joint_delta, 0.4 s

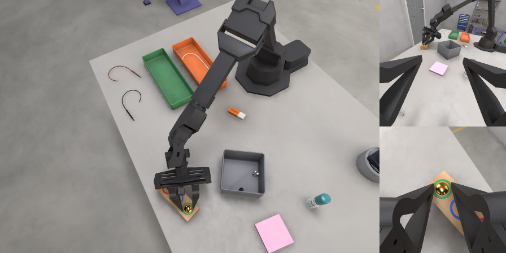R joints 21 34 87 50 39 100, 555 -173 41, 25 62 -74, 92 -39 -1, 27. L joints 28 -5 140 115 53 43, 331 163 180, 26 -95 -19, -96 -27 5, 66. Camera 551 -69 689, -17 -44 -88, -88 48 -7

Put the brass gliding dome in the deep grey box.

R500501500503498499494
